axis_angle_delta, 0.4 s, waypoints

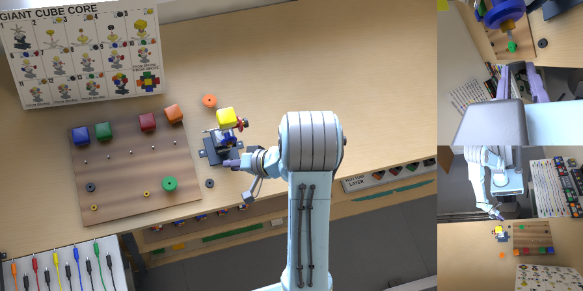R 493 13 158, 39 67 -63, -15 -63 -76, 24. Base. Camera 82 234 1336, 36 -16 -92, -28 -96 6

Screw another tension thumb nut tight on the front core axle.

position: 1.8 -3.6 1.6; rotation: 0.51 -0.80 -0.30 15.7; gripper: 1.1
base: 0.0 0.0 0.0
